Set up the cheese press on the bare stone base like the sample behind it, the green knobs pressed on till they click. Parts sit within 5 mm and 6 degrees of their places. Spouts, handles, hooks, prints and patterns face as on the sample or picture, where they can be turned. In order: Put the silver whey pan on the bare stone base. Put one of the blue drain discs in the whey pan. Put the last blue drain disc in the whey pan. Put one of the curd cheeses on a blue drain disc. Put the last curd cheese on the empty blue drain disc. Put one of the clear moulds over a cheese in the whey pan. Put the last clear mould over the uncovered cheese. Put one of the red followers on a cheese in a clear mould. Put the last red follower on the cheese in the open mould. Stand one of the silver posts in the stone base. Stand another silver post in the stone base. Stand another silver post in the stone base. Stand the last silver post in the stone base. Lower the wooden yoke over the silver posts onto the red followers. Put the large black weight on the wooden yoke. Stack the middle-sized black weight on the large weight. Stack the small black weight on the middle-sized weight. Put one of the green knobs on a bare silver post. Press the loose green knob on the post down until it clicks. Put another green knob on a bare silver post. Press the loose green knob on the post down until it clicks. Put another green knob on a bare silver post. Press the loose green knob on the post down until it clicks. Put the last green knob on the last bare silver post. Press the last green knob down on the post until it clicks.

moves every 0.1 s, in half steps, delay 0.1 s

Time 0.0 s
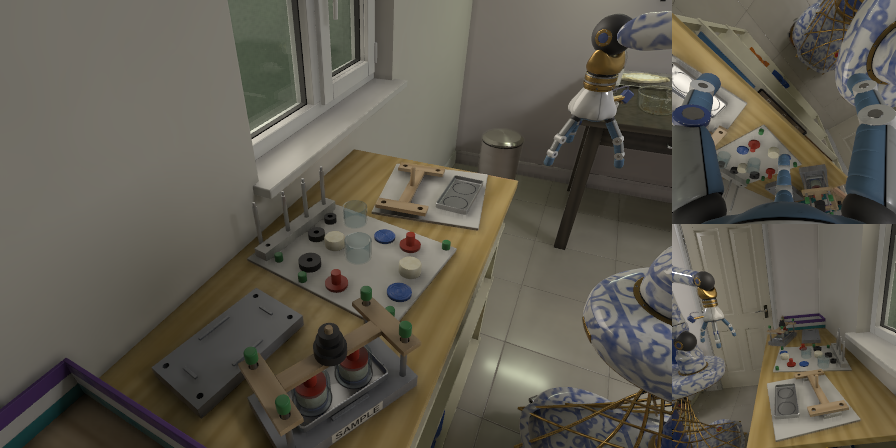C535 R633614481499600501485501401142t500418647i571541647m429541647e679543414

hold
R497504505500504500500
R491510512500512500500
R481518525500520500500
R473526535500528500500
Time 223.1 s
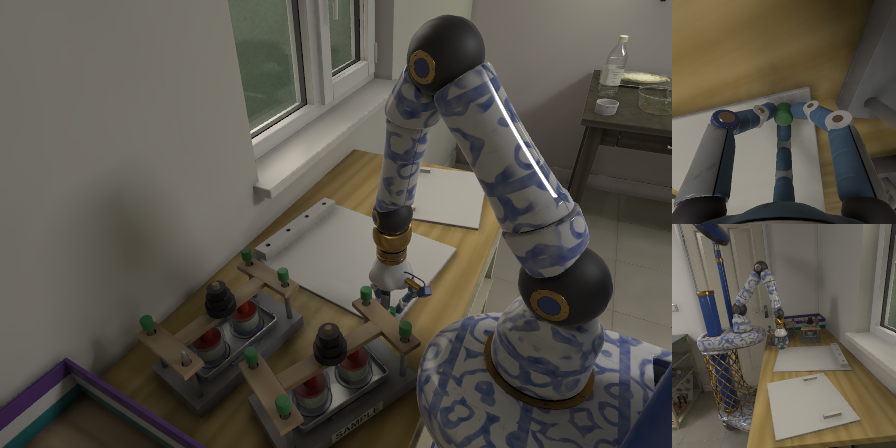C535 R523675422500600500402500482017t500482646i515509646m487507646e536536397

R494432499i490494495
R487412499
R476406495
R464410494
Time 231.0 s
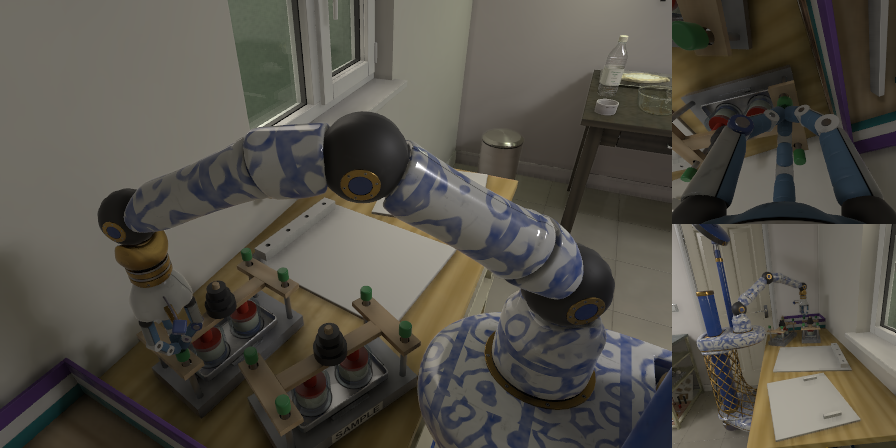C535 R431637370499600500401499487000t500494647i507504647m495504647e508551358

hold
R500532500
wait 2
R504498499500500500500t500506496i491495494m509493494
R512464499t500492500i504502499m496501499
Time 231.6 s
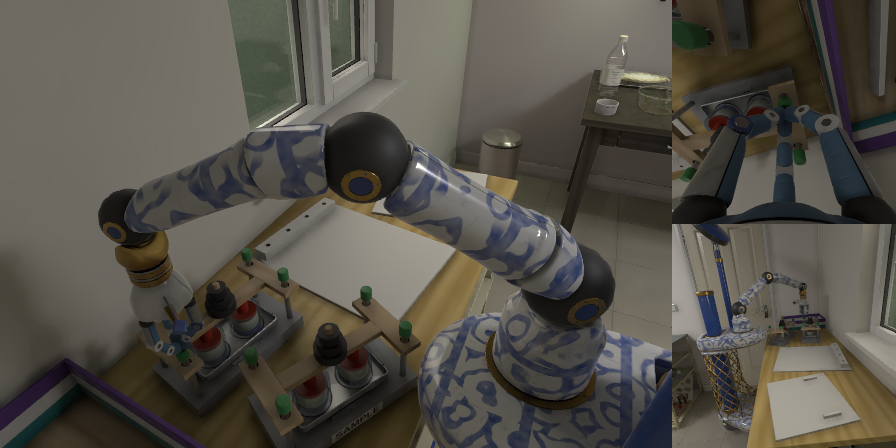C535 R431637370499600500401499487000t500494647i507504646m495504647e508552358

R535434500t500479500i519511500m481510500
R561424498t500475500i523514501m475514500
R579436496t500478500i520512501
R587446495
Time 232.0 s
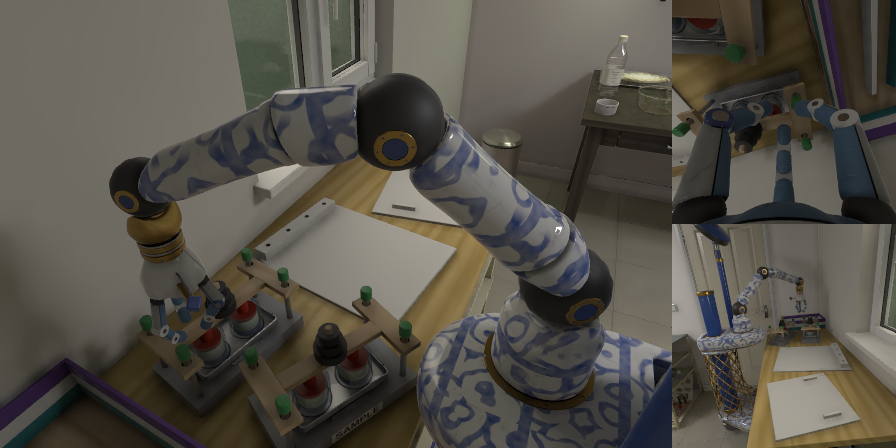C535 R441624369498600500401498487037t500473647i523513647m478513647e517542358

R589452496m495503500
R585460497
R567478497
R545494498
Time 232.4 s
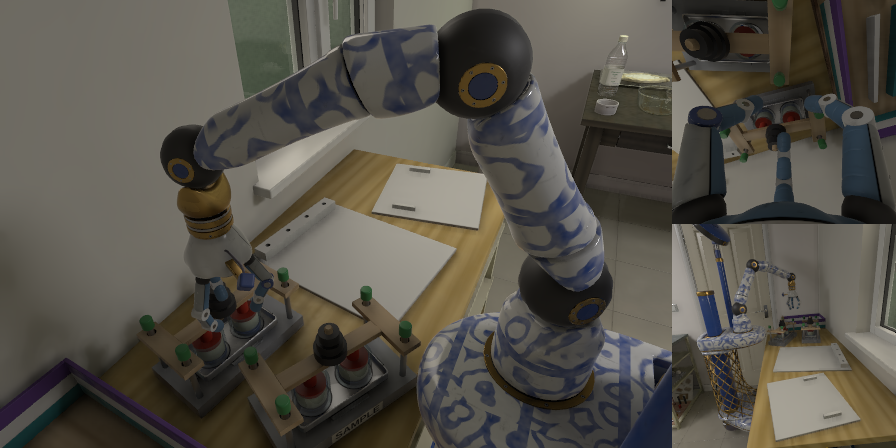C535 R459615368498600500401498487054t500465646i530517647m470517647e535528358

R520500499
hold
hold
R500500500
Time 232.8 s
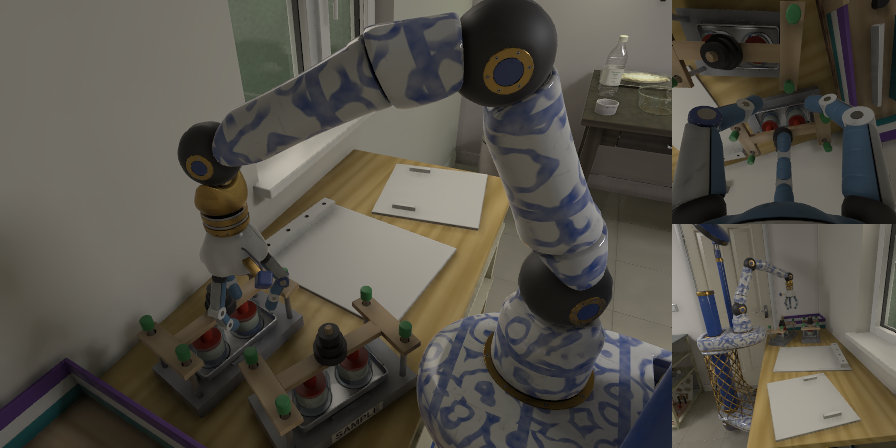C535 R463615368499600501401499487054t500465646i530518647m470517647e540526358

hold
hold
hold
hold
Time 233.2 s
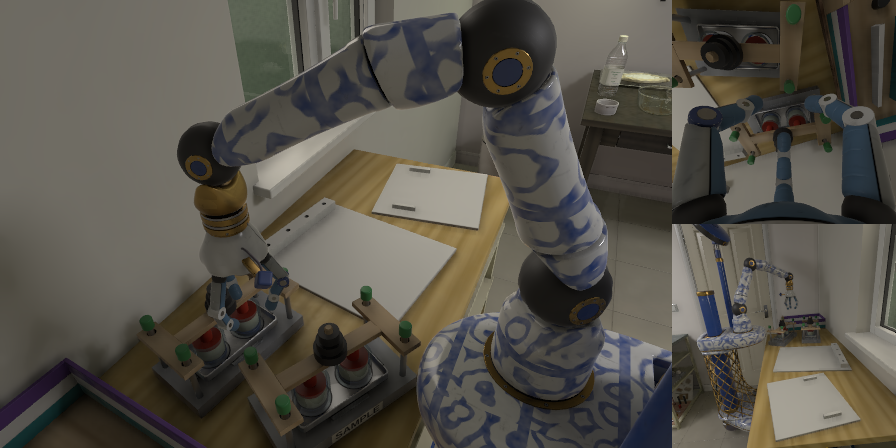C535 R463615368499600500401499487054t500465646i530518647m470517647e540526358

hold
hold
hold
hold
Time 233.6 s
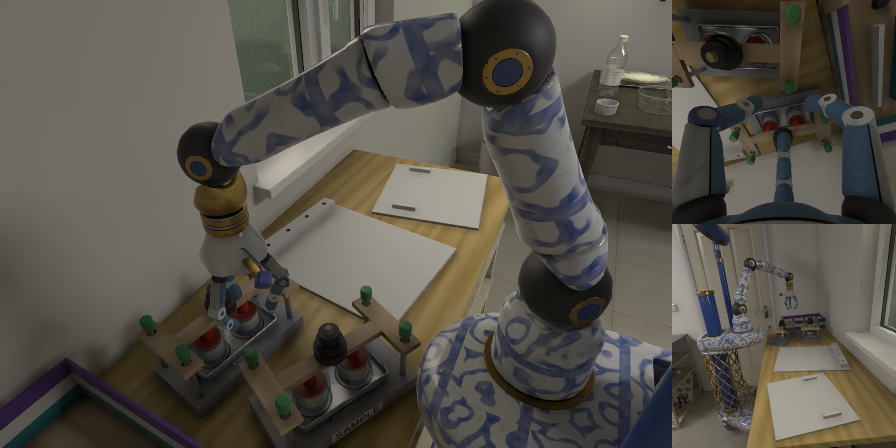C535 R463615368499600500401499487054t500465646i530518647m470517647e540526358

done
